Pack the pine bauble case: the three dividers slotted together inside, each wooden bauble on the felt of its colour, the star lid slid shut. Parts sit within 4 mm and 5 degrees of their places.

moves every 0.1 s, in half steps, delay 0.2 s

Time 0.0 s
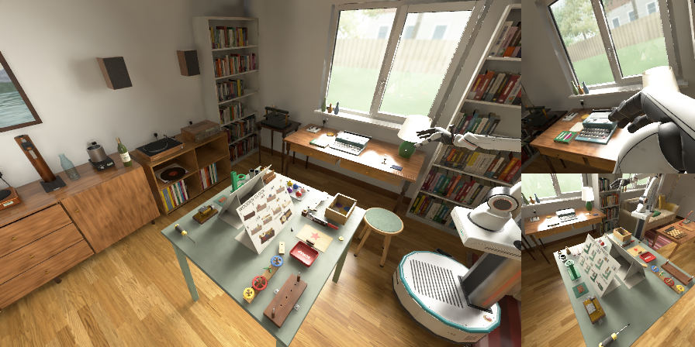C533 R771657589436555554553482583137t521485675i530648677m506649678r482650673l460647646e869622454

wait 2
Ri501500500m501500500r500485502l500497502
Ri503500500m502500500r501441491l502469509
Rm503500500r502417458l509424494
Ri502501500r503432425l510415454
Rr502471436l506448436
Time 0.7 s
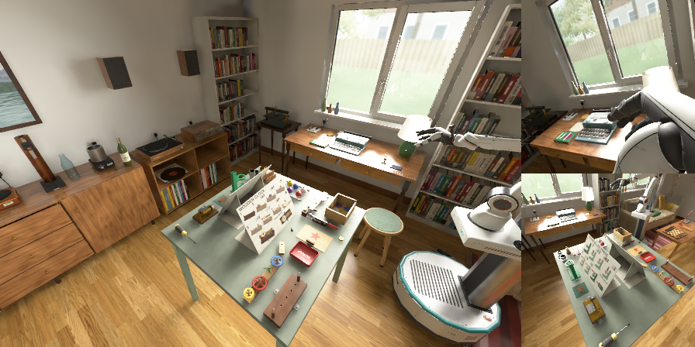C533 R771657589436555554553482583137t521485675i532648677m508649678r483586659l464606654e869622454

Ri501500500r501495468l501487452
Rl500502483
Rr501500497l501501496
R500494500l501500497
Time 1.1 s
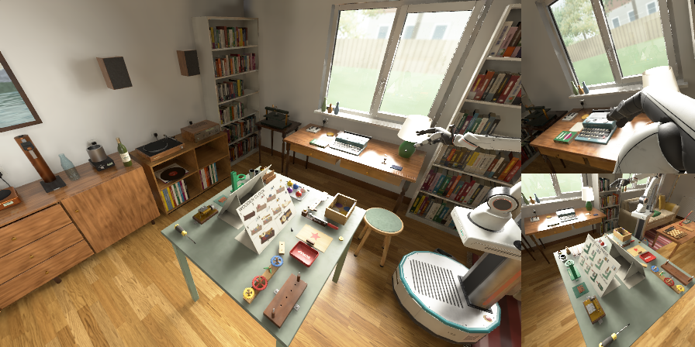C533 R771657589436555554553482583137t521484675i534647678m509649678r485556596l469554589e869622454

R500480500l501500497e500482500
R500464500e500464500
R500452500l500501498e500456500
R500450500e500458500
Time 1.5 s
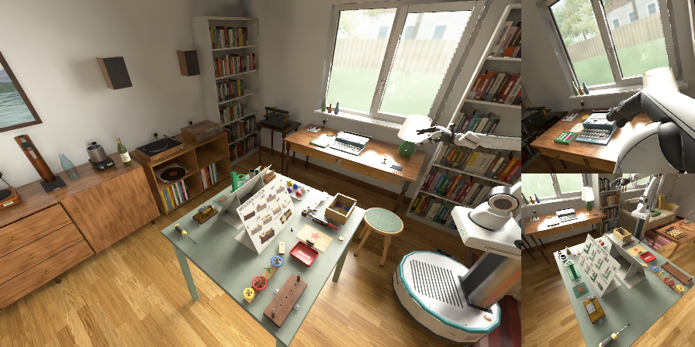C533 R771652589436555554553482582137t521484675i534647678m509649678r486557594l470554586e870618454

R500454500e500458500
R501460502e500458500
R501472502e498458501
hold
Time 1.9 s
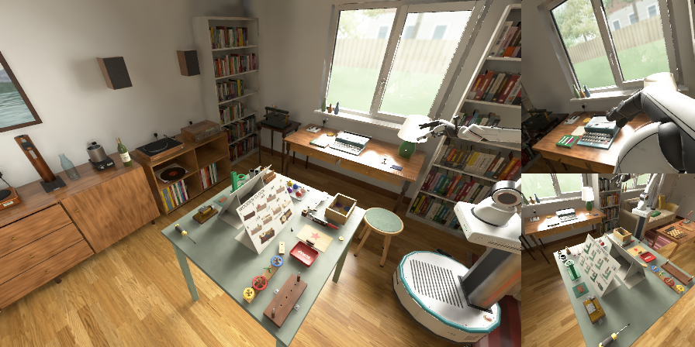C533 R771642589436555554553482583137t521484675i534647678m509649678r486557594l469555585e870609454

hold
hold
hold
hold
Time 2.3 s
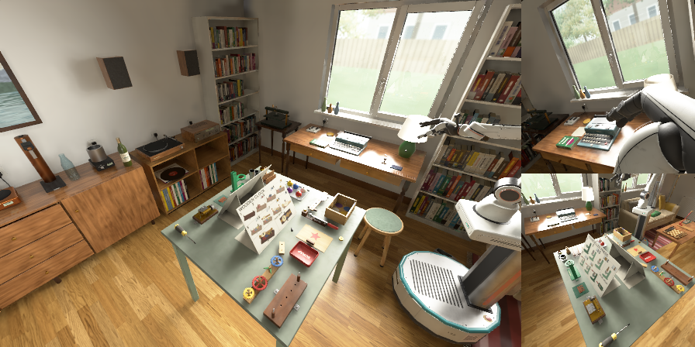C533 R771641589436555554553482583137t521484675i534647678m509649678r486557594l470555585e869606454

R493494485501498497500t500503501i500497500m500497500
R485488469498498494500t500509501i500491500m500491500
R481486455495496489500t500511501i500490500m500488500
R475488447494494483500t500511500m500488500
R471488440492494477500t500511500i500492499m500488500
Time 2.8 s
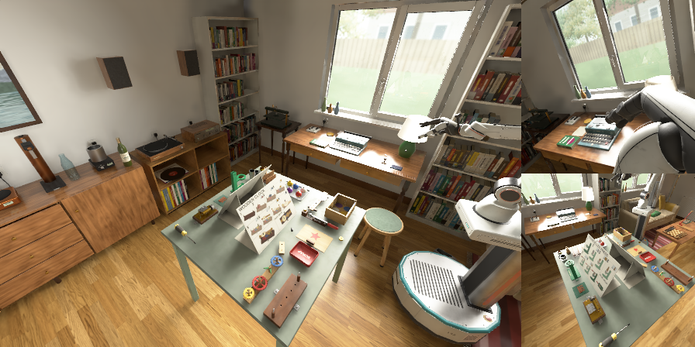C533 R769639585437557553552480583128t521491677i533638679m509643678r486557594l470555585e873607456

R469488437489492472500t500512500i500490500m500488500
R466488436485488469500t500513500i500489500m500488500
R466490436482486469500t500512500i500488500m500488500
R467492433482484469500t500511500i500489500m500488500
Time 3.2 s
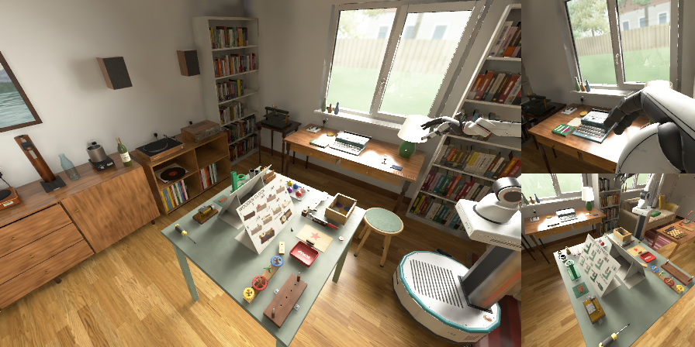C533 R764637571447571546544477587100t522506677i533627678m509627678r486557594l470555585e877606464

R467492431485482469500t500510500i500489500m500488500
R465492427484480472500t500510500i500488500m500488500
R462492420485476474500t500509500i500488500m500488500
R461492413489472479500t500509500i500488500m500488500
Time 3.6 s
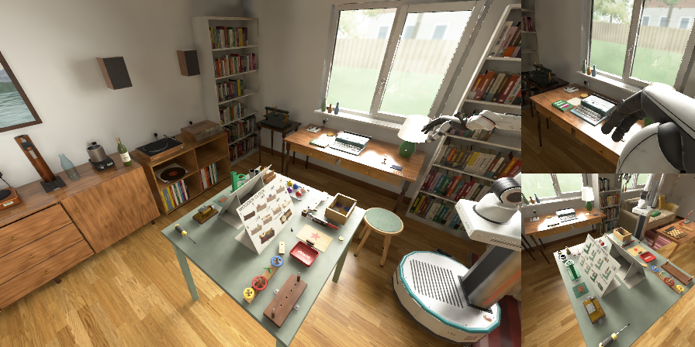C533 R757636553462587531527479594067t521522677i533610678m509609678r486557594l470555585e874603472

R461494406490470485500t500509500i500487500m500488500
R462496403492468491500t500510500i500488500m500489500
R463496402495468496500t500510500i500494500m500495500
R464496400499466498500t500506500m500499500
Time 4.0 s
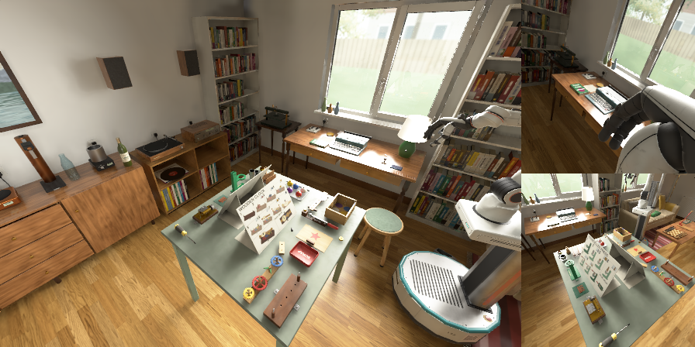C533 R750635536469593520508482598042t521532677i533595678m509595678r486557594l470555585e873603479

R463496402499466498500t500502499i500496499m500497499r499500499l501500499
R463498402498468501500t500501500i500498500m500498500r499500500l501500500
R464498400497468502500m501500500
R467498400498468501500t500505499i500499499m500499499r500501499l500500499
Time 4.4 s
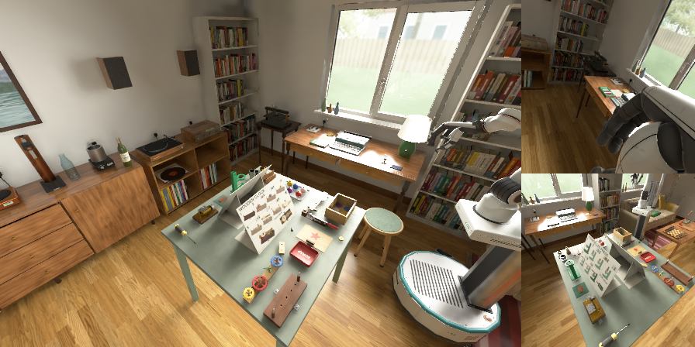C533 R740635511466593512482481596029t522539676i533589678m509590678r486557593l470555585e873603486

R467498400498468501500t500502500i500501500m500499500r500500501l500500499
R465500401497470499500t500502500i500499500
R466502403496474498500t500505499i500498499m500498499r500500498l501500498
R468502406495476496500t500501500i500501500m500501500r500501500l501500501
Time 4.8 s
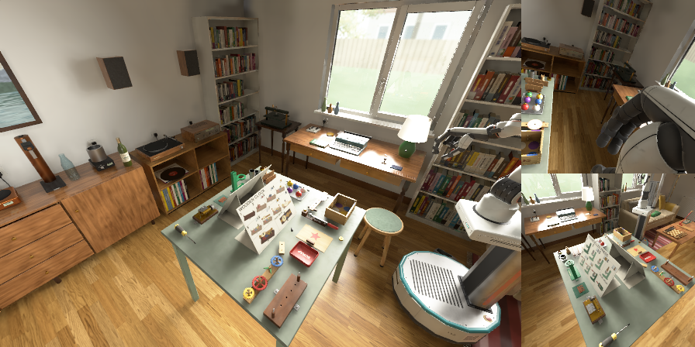C533 R733634489465593505461480590026t522542676i534589678m509589678r486557594l470555584e869602491

R470502412494480494500i500502500
R476504423494484494500i500502501
R480506432495486496500
R486506445495488496500
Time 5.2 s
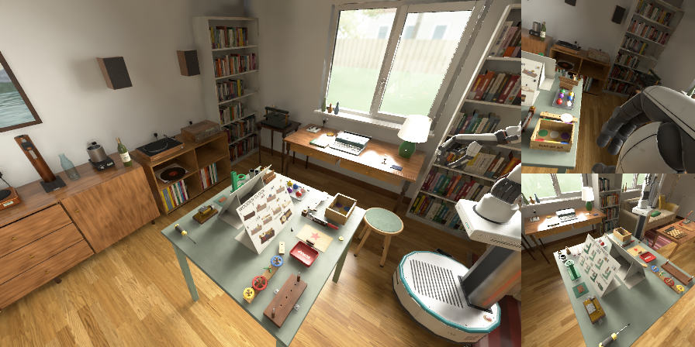C533 R727635469469595499448484584025t522543676i533590678m509590678r486557594l470555585e859599490

R490508454496492498500
R494512473497496499500
R499514487497496499500
R502508496
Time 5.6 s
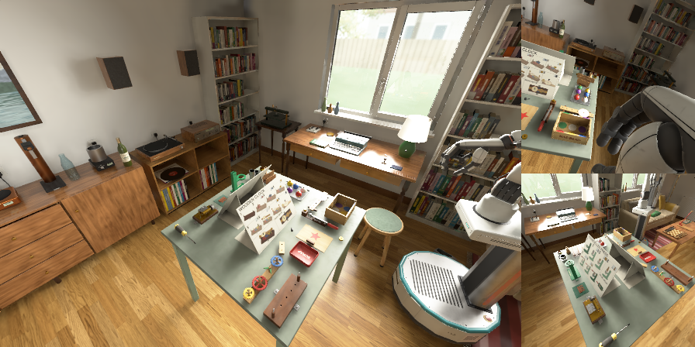C533 R724637459471596496443486581026t522543676i533590678m509590678r486557594l470555585e854598489

hold
R501498502
hold
hold
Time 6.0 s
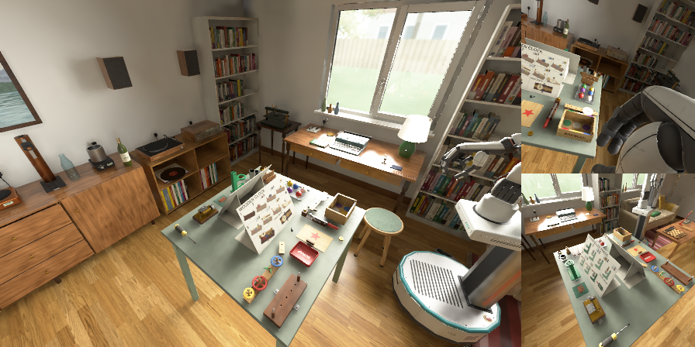C533 R724639458471596494442487580026t522543676i533590678m509590678r486557594l470555585e855598489

hold
R502500503
R503498505
R502498503
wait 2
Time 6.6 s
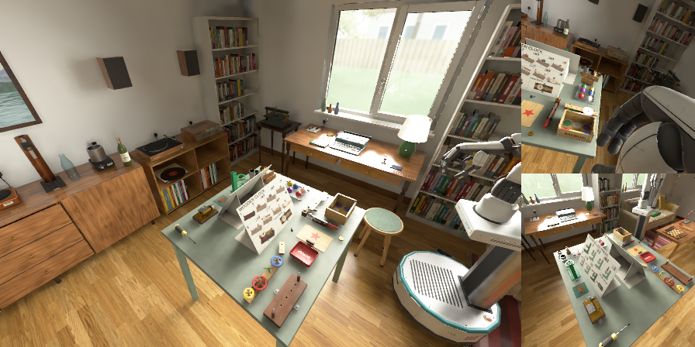C533 R724639458471596494442487580026t522543676i533590678m509590678r486557594l470555585e855598489

B500502500
B502507498
B504514496
B506521495
B508529493
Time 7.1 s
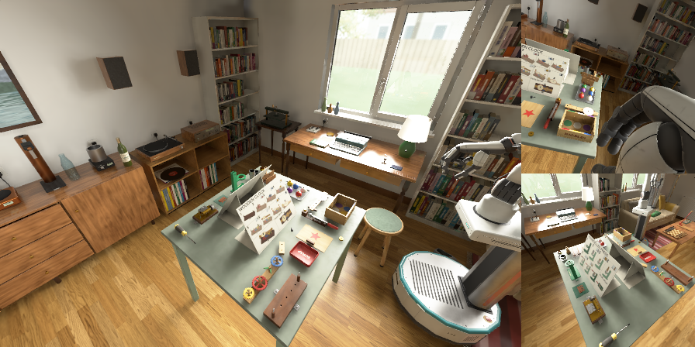C533 R723638457471595494442487581026t522543676i533590678m509590678r486557594l470555585e853598487

B510535491
B512542489
B514547488
B515551487
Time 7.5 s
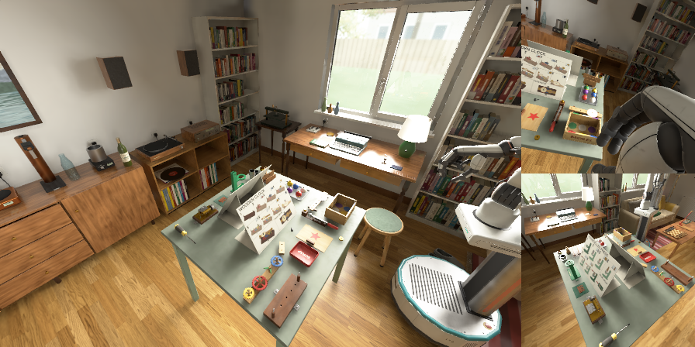C533 R712638448471595495444487582026t522543676i533590678m509590678r486557594l470555585e844598475

B516556486
B517560485
B518563484
B519566483
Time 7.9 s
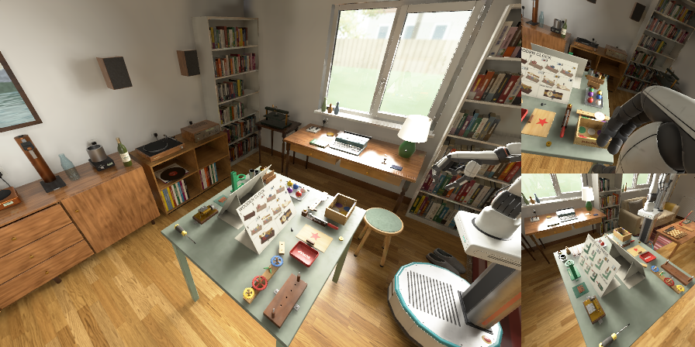C533 R695638435471595496448487584026t522543676i533590678m509590678r486557594l470555585e827598456

B520567483
B520568483
B520568483
B520567483
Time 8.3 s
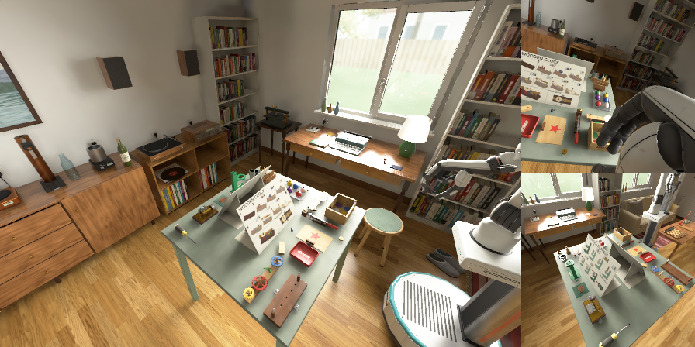C533 R673638419470596498452487587026t522543676i533590678m509590678r486557594l470555585e807598434

B520566483
B518562484
B517561484
B516556486
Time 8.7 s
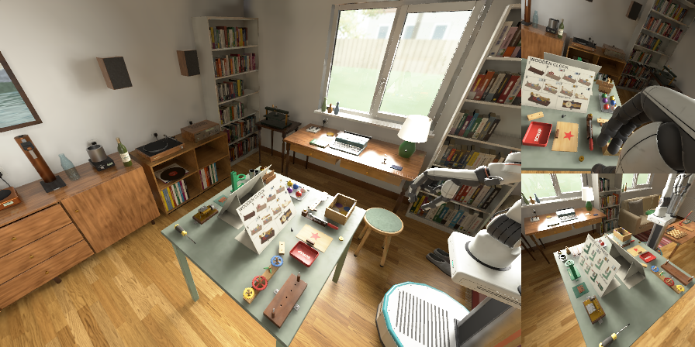C533 R649639404471596500457487590026t522543676i533590678m509590678r486557594l470555585e785598413

B515552487
B514547488
B512541489
B510534491
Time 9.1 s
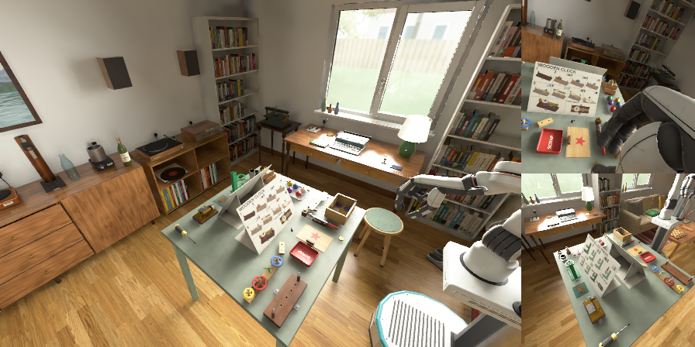C533 R633639396471596501461487591026t522543676i533590678m509590678r486557594l470555585e767598398

B508528493
B505521495
B503514496
hold
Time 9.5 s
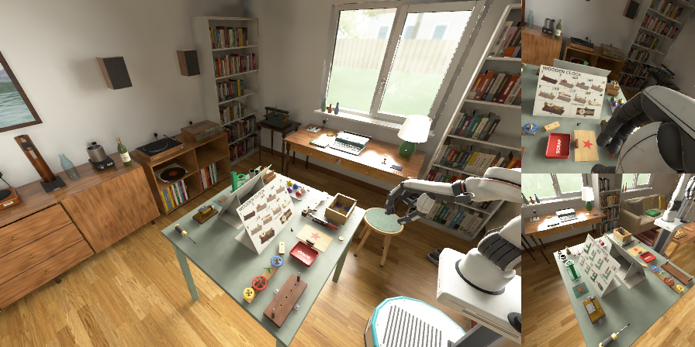C533 R623639390471596501463487592026t522543676i533590678m509590678r486557594l470555585e757598389

B501503500
B501505500
B501511499
B501517498
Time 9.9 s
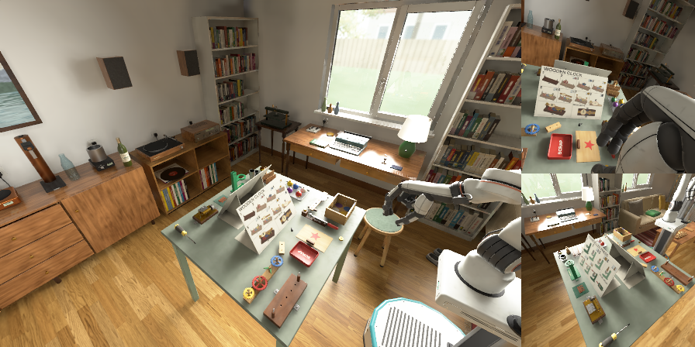C533 R622638390470595501463487592026t522543676i533590678m509590678r486557594l470555585e756598388

B502522497
B502527497
B502532496
B503536496
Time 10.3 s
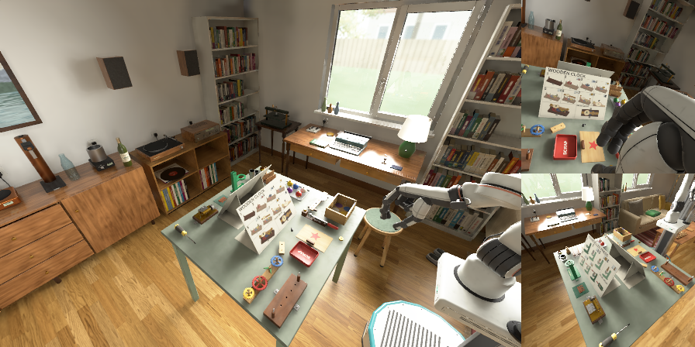C533 R616638384470596502464487592026t522543676i533590678m509590678r486557594l470555585e749598381

B504540495
B504545495
B504549494
B504552494
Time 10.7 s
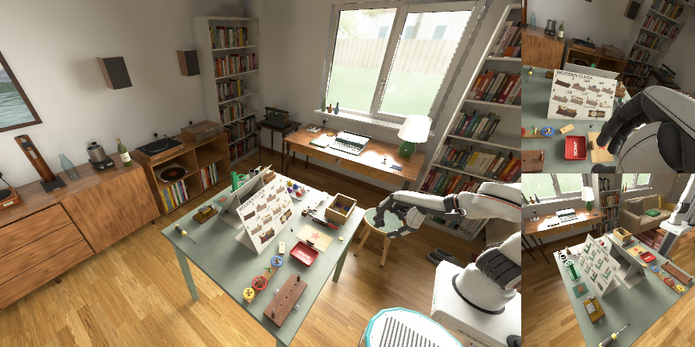C533 R604638373470595502465487593026t522543676i533590678m509590678r486557594l470555585e738598368

B504557493
B505560493
B505562493
B505566493
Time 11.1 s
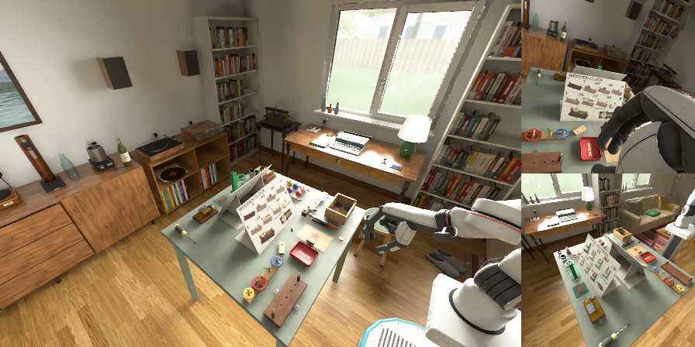C533 R588638357471596503467487593026t522543676i533590678m509590678r486557594l470555585e721598350

B505568492
B506569492
B506570492
B506573491
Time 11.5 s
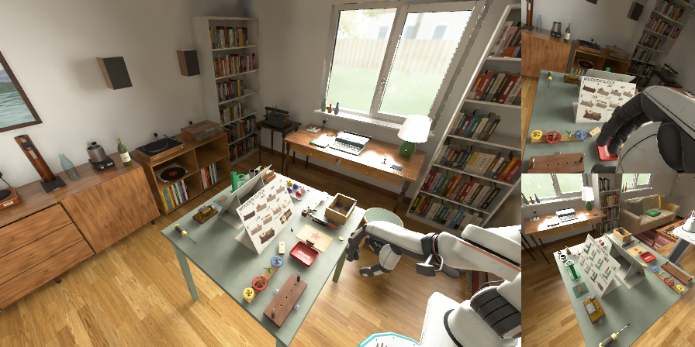C533 R567639339471596503469487594026t522543676i533590678m509590678r486557594l470555585e701598329

B506573491
B506573492
B506573492
B507575491
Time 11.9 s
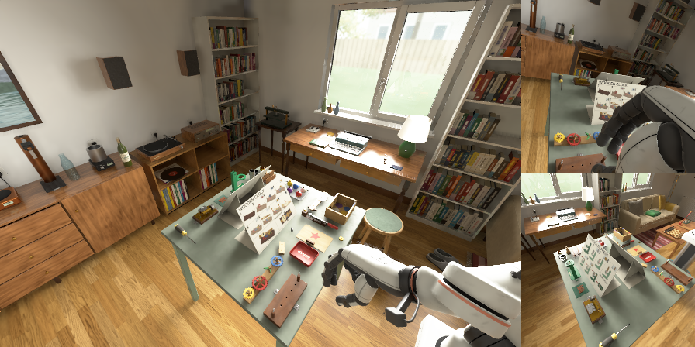C533 R542638318471596504472487595026t522543676i533590678m509590678r486557594l470555585e678598306

B506573491
B506572491
B506570492
B506569492
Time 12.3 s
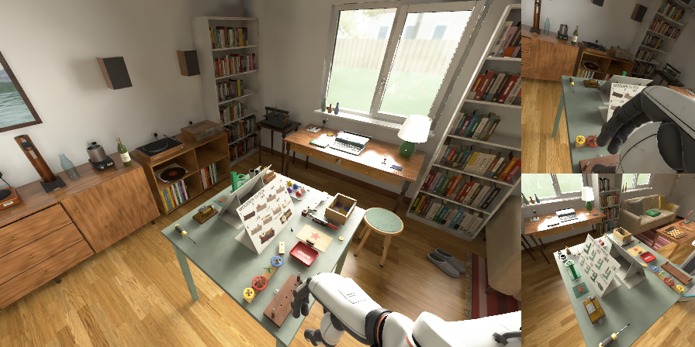C533 R522639302471596505474487596026t522543676i533590678m509590678r486557594l470555585e655598284

B505566492
B505564492
B505562493
B505559493
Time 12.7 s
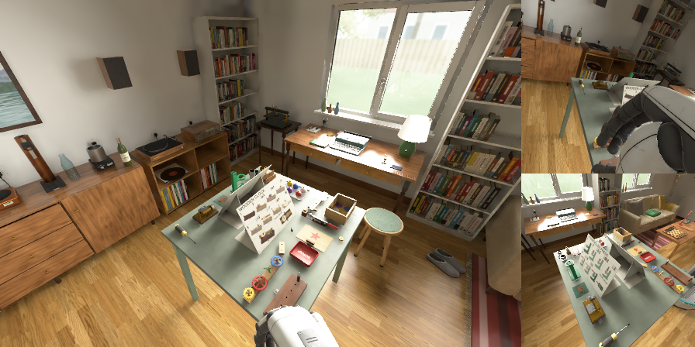C533 R500638285471596506476487596026t522543676i533590678m509590678r486557594l470555585e633598265

B505555494
B504552494
B504548495
B503544495
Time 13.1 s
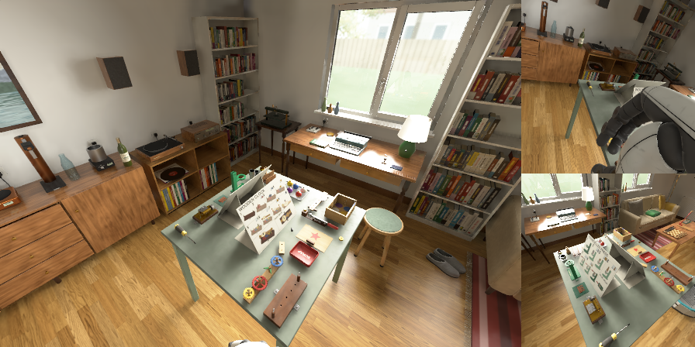C533 R482639272471596506478487597026t522543676i533590678m509590678r486557594l470555585e614598249

B503540495
B503534496
B503530497
B502525497
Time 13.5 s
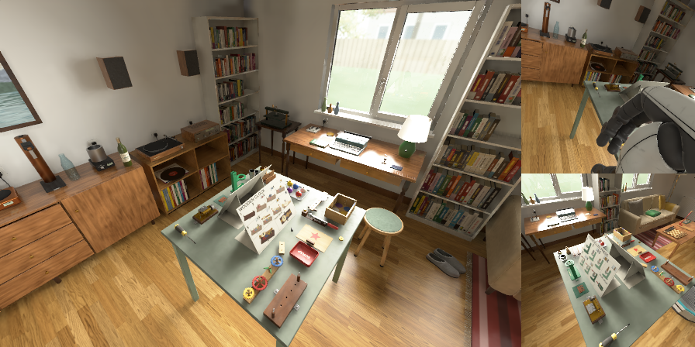C533 R467639262471596507480487597026t522543676i533590678m509590678r486557594l470555585e601598238

B501519497
B501514498
R504498502 B501509499
B500505500
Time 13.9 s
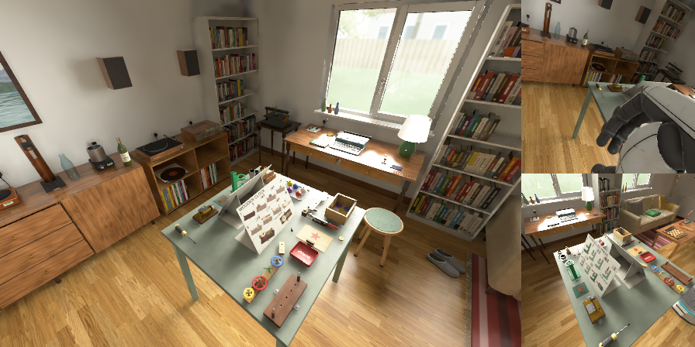C533 R462639258471596507481487597026t522543676i533590678m509590678r486557594l470555585e594598232

hold
hold
hold
hold
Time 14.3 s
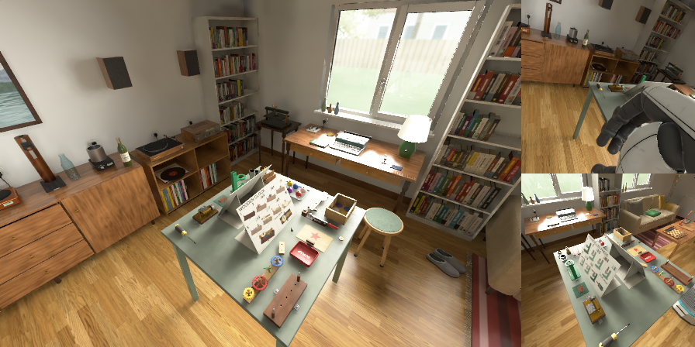C533 R461638258471596507481487597026t522543676i533590678m509590678r486557594l470555585e593598231

hold
B501501500
B503502499
B506504498
B509507497
